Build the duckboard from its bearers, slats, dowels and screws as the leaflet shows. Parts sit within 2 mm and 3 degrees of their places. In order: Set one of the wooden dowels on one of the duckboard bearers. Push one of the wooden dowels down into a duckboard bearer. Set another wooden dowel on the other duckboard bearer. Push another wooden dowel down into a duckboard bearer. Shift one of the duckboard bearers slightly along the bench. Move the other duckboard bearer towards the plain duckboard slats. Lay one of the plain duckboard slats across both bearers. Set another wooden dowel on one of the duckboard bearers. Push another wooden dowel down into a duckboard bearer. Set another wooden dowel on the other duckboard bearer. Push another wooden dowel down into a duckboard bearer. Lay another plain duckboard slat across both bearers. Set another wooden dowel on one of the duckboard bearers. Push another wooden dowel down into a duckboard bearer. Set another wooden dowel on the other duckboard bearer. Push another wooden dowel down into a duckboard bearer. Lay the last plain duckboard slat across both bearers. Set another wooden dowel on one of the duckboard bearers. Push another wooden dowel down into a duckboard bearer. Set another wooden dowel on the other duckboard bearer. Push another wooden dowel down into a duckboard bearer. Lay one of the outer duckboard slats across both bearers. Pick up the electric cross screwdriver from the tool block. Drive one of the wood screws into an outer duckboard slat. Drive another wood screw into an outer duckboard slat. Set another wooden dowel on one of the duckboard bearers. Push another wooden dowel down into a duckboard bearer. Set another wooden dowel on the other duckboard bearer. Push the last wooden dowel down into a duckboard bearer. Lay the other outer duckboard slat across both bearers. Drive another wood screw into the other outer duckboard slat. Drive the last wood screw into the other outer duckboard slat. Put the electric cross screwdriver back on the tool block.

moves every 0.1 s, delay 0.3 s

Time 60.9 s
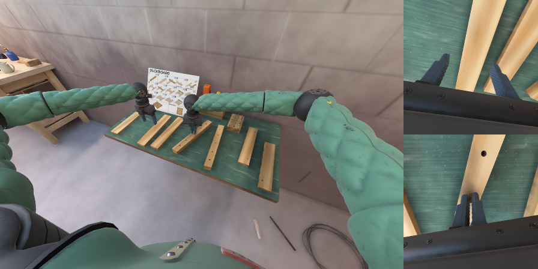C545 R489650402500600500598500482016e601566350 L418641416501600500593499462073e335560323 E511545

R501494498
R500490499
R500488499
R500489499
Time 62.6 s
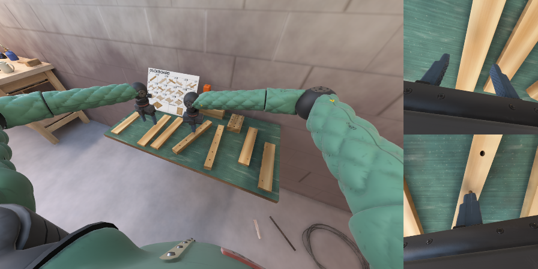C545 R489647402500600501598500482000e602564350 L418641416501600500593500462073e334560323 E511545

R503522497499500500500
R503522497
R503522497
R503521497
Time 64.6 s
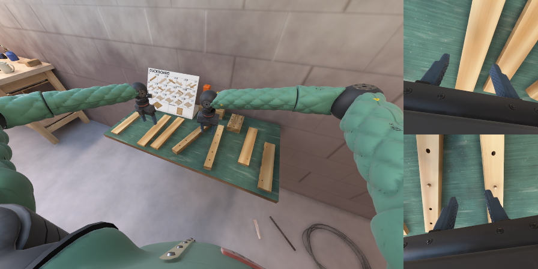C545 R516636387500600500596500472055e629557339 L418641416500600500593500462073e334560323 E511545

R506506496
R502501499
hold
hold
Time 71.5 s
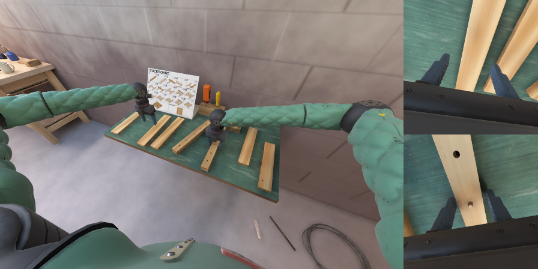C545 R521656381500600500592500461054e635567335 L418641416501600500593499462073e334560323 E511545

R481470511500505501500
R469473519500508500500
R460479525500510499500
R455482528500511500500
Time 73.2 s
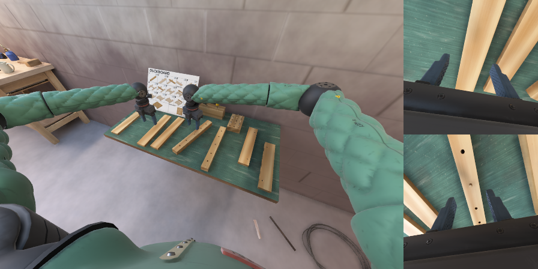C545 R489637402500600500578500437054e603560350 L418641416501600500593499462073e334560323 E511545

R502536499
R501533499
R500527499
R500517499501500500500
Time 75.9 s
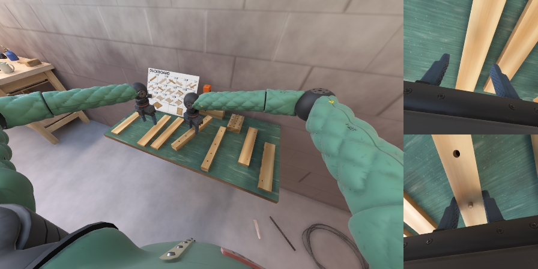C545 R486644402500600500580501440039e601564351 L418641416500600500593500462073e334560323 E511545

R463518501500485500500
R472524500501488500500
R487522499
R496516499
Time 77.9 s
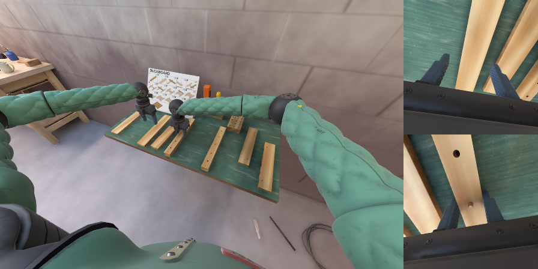C545 R468658403500600499592500461053e582572354 L421640418500600500592500462073e336560325 E511545

R500490498 L502499500
R501483498
R503478499500500500465
R512475500
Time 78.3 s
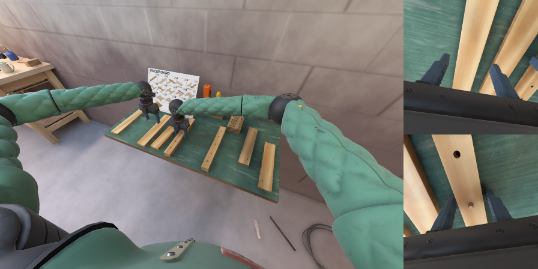C545 R468657402500600499592499461054e582571354 L423641419500600500592500462073e338561327 E511545

R524477501
R539482505
R548490506
R554495506
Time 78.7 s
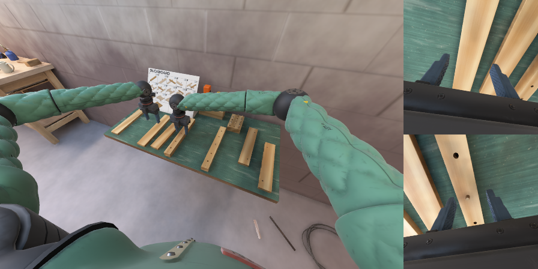C545 R475647403500600499592500461054e588566354 L423641419500600500592500462073e338561328 E511545

R554496506
R553495506
R553495506
R554495506
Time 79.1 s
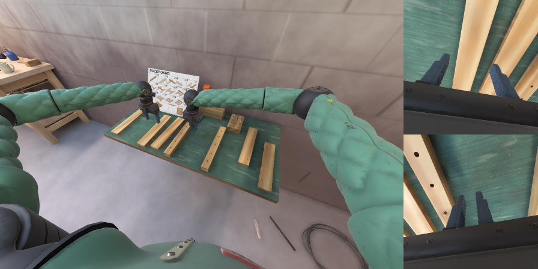C545 R494645406500600499592500461019e605563349 L423641419500600500592500462073e338561327 E511545

R554495506
R554495506501500500500
R554495506e528496486
R554495506
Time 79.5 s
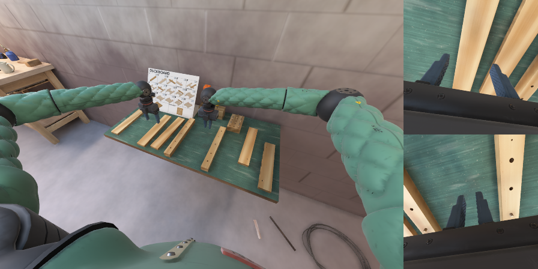C545 R519644410500600499592500461019e621562343 L422641419500600500592500462073e337561327 E511545

R554495507
R555495506
R554495506
R548496505
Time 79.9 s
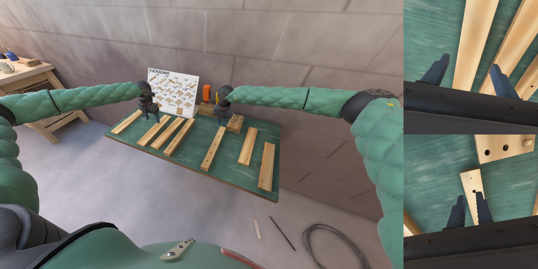C545 R541642413500600500592500461019e636559335 L422640419500600500592500462073e337561327 E511545

R542497505
R527502503
R514506501
R504505499
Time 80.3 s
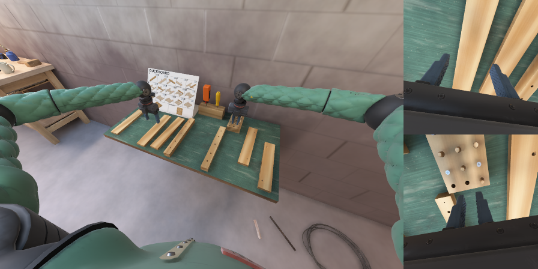C545 R560641415500600500592500461019e646558327 L422640419500600500592500461073e337561327 E511545

hold
hold
hold
L501505499
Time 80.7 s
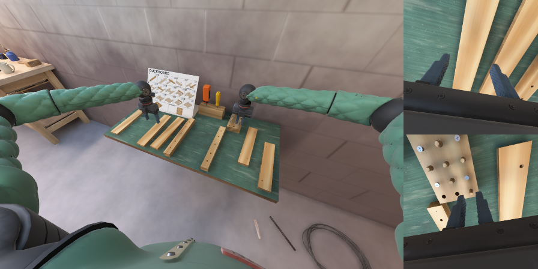C545 R562643416500600500592500461019e648559326 L422641419500600500592500462073e337561327 E511545

L501514499
L501528499
L501535499
L501532499
L501523499501500500500
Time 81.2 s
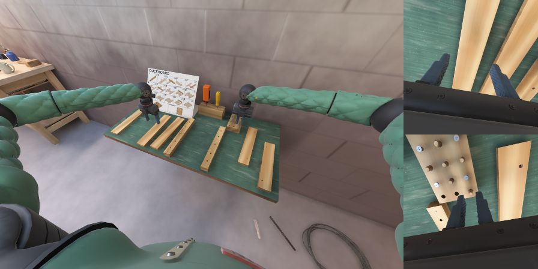C545 R562643416500600500592500461019e648559326 L422645419500600500592500461073e338563328 E511545

L501514499
L500508498
L500502499
hold
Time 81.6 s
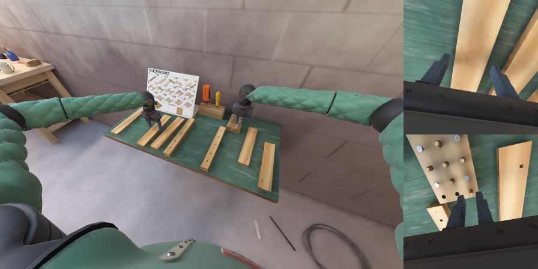C545 R562643415500600500592500461019e648559326 L422658419500600500592500462073e339567329 E511545

hold
L501498499500500500460
L501498499500500500460
L501498499500500500460
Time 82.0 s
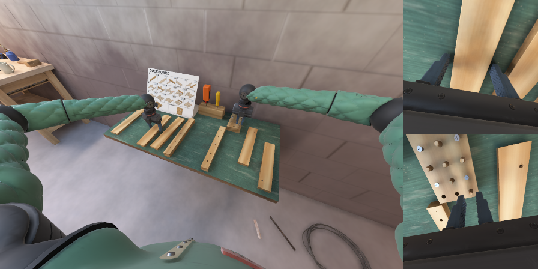C545 R562643416500600500592500461019e648559326 L422659419500600500592500462073e339568329 E511545

L501498499500500500460
L501498499500500500490
L500498499500500500490
L500498499500500500490
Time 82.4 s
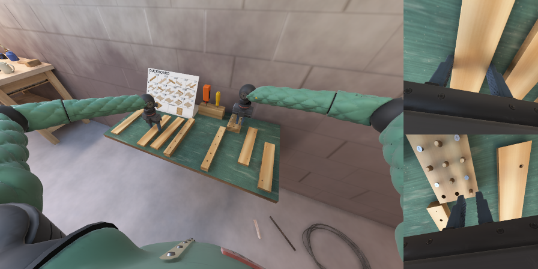C545 R562643416500600500592500461019e648559326 L422659419500600500592500462057e339568329 E511545

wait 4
L501495498500499500500
L502489498
L505479497500497500500e504494506
L510472495500494500500
L520475492500488500500
L529484488500483500500
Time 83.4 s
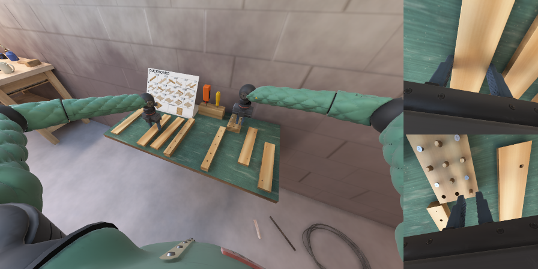C545 R562643415500600500592500461019e648559326 L423654419500600500594500465057e339566329 E511545

L534489487500480500500
L533491487500480500500
L533490486500480500500e516502517
L532490486500480500500e516501517
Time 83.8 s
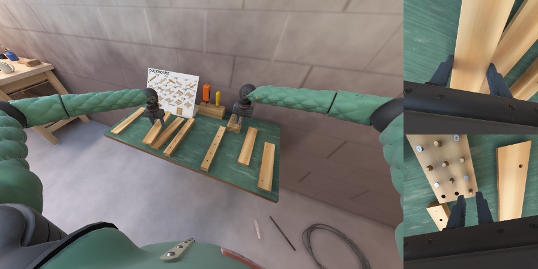C545 R562643416500600500592500461019e648559326 L433648415500600500599500485057e341565332 E511545

L533490487500481499500e517504517
L533492487500481499500e519506518
L533492487500480500500e519505518
L533492486500480500500e520506518
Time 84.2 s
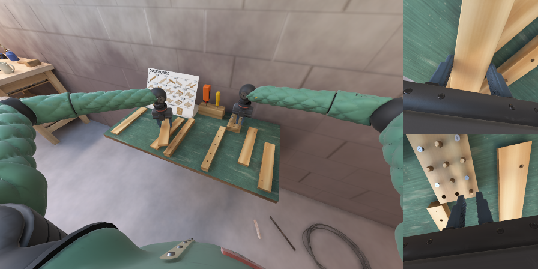C545 R562643416500600500592500461019e648559326 L446645410500600500599500515057e345565337 E511545

L533491486500480500500e520504518
L533491486500481500500
L533491487500480500500
L534491486500480500500
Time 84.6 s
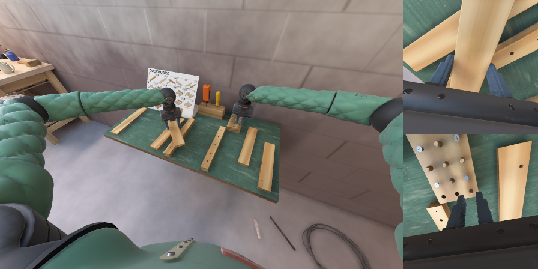C545 R561643416500600500592500461019e647559326 L460643404500600500590500543057e351566342 E511545

L532492486500481499500
L532492487500481499500
L533491487500480500500e527505519
L533491486500480500500e528503519
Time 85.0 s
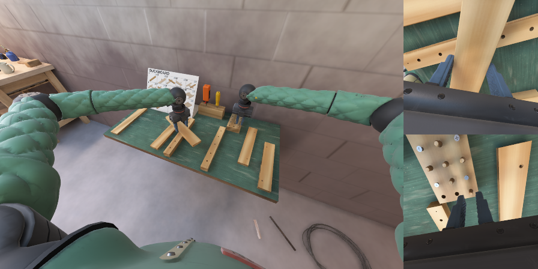C545 R561643415500600500592500461019e647559326 L473640399500600500574500567057e358568348 E511545

L534491486500480500500e527503518
L532493487500481500500e528506517
L522499490500487500500e521507512
L513504494500493500500
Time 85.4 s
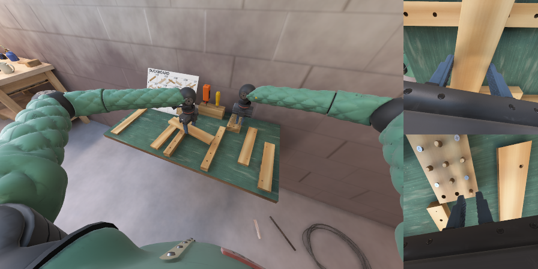C545 R561643415500600500592500461019e647559326 L489637394500600500548500588057e368569355 E511545

L505503497500497499500
hold
L500498499500499500500
L500498499
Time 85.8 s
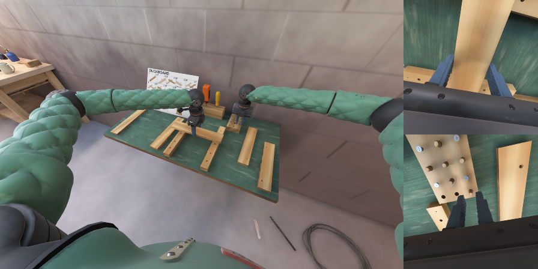C545 R561643415500600500592500461019e647559326 L494638392500600500539500592057e372571358 E511545

hold
hold
hold
hold
hold
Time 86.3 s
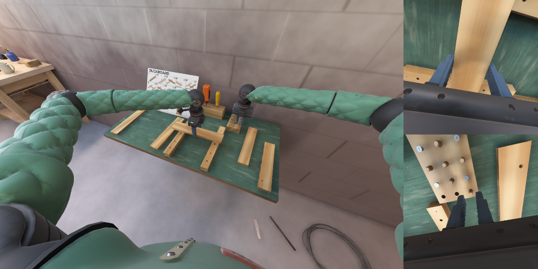C545 R561643415500600500592500461019e647559326 L494638392500600500538500592057e372571358 E511545

L500499499
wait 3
L500503498
L500509498
L500516498501501501500
L500519499
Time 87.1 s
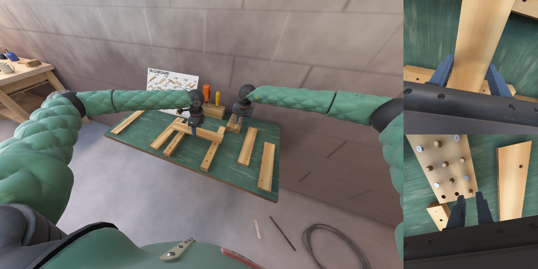C545 R561643415500600500592500461019e647559326 L493638392500600500538500592057e372571357 E511545

L500519499
L500514499
L500510499
L500507499
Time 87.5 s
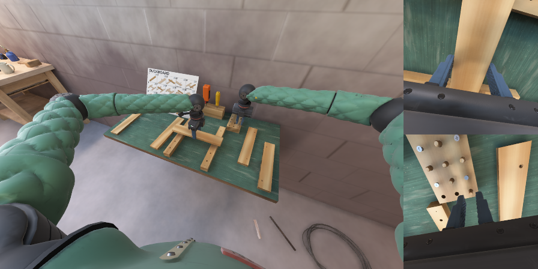C545 R561643415500600500592500461019e647559326 L493647391499600500539500592057e373575357 E511545

hold
L500500499
hold
hold
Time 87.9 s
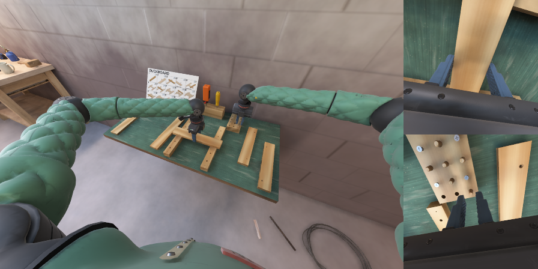C545 R561643415500600500592500461019e647559326 L493651392500600500539500592057e373577357 E511545

L500503498e505501503
L500507498
L499511498
L499514498
L498517497
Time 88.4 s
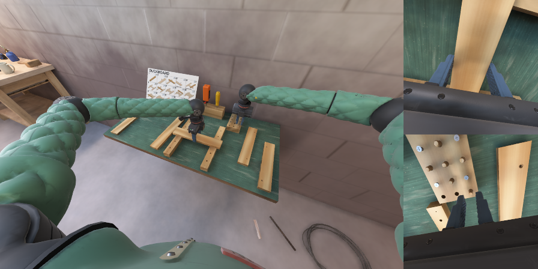C545 R561643416500600500592500461019e647559326 L493651392500600500539500592057e373576357 E511545

L498518497
L498518497
hold
hold
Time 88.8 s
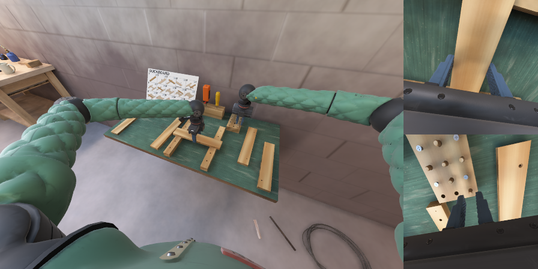C545 R561643416500600500592500461019e647559327 L493652393500600501539499592058e373577358 E511545

hold
R499504499 L499506498
R499511499 L500501498499500500510
R499516499 L500499499499500500504
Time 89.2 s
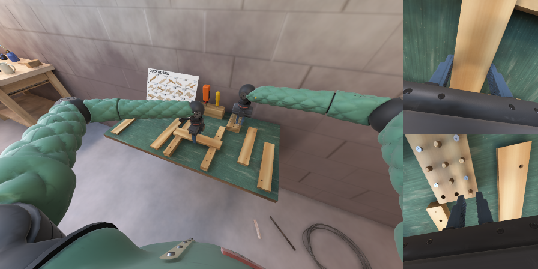C545 R561643416500600500592500461019e647559327 L493653392500600501539499592057e373578358 E511545

R500515499e493507505
R500508498e494504504
R500500498500500500481 L500496497
L501494498
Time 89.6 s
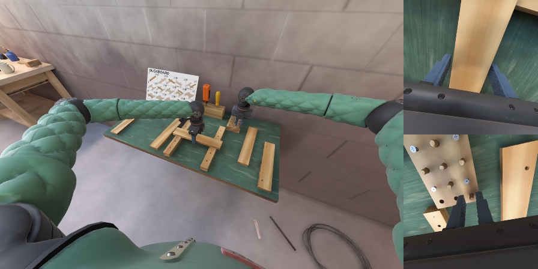C545 R561650416500600500592500461019e646561326 L493653392500600500539500592061e373578357 E511545

L501492498
L501485499
L500480500500501500512e504491504
L496475503500503500500
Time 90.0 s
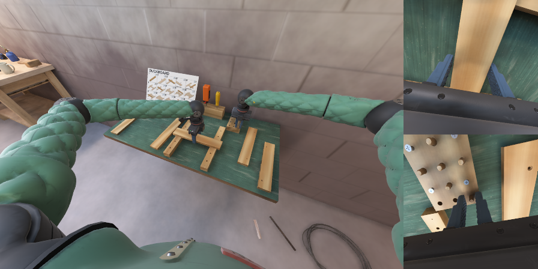C545 R561650416500600500592500461007e646562327 L493652391500600500539500592061e373577357 E511545

L492474505500506501500
R500493499 L486477510500512501500
R500486499 L482483514500517500500
R500478499 L477486516500519500500
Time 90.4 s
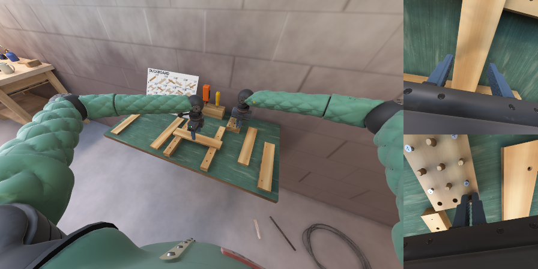C545 R561650416500600499592500461006e645562327 L491642393499600500545500589061e371572357 E511545

R499475497 L478487515500519500500
R494474491 L478487516500519500500e492490496
R487477484 L478487516500519500500
R476486473 L478487517500519500500
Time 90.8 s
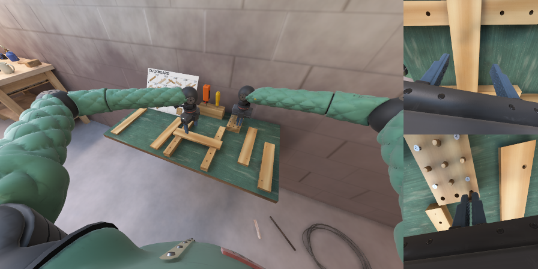C545 R560641415500600500592500461006e647558326 L482636400500600500568500574073e366568354 E511545

R468496464 L478487517500519500500
R464501460 L478487516500519501500
R465502461 L478487516500518501500
R465502460 L478487516500518500500
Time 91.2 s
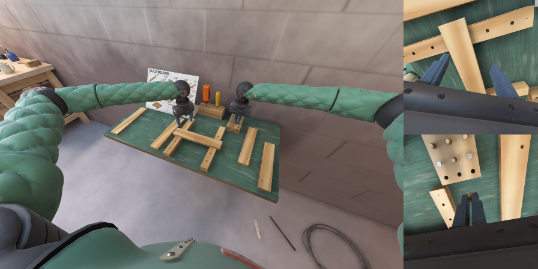C545 R551637405500600500592500461006e647556326 L473632407500600500584500555073e360564351 E511545

R465502460e487504510 L479487516501519500500
R464502459 L478487517501519500500e497494498
R465501460 L479487516500519500500e498493499
R464501460 L479486516500519500500
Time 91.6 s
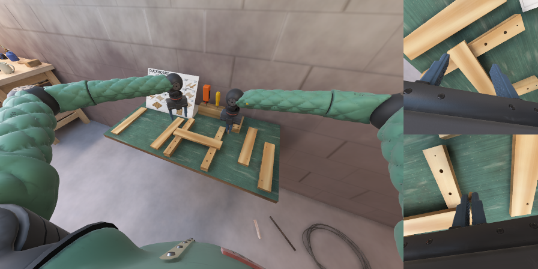C545 R534638387500600500592500461006e644556329 L463626415500600501596500527073e356561347 E511545

R466503462 L479487515500519501500
R469505465 L478487516500519501500
R475508470 L478487517500519500500
R484510481 L478486517500519500500
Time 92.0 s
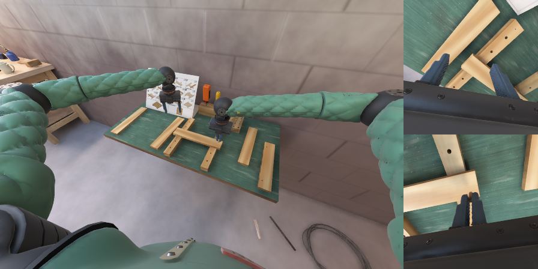C545 R521639373500600500592500461006e638558333 L455622421500600500600500502073e354558345 E511545

R493510491 L479486516501519500500
R499506496 L479486516501519501500e502495502
R501502498 L480488515500518501500e502494502
L486495510500512500500e504499504
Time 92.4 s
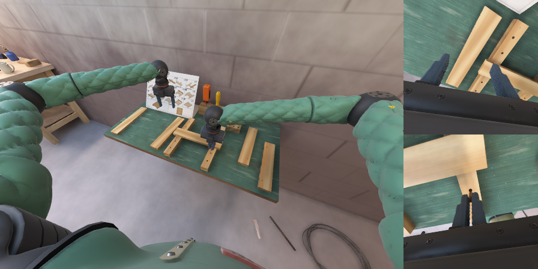C545 R514644364500600499592500461006e634561336 L444617430500600500596500471073e352556343 E511545

Re496502502 L492503505500506500500
L497503502e506507505
L500499500501501500500e506506505
Le505505505
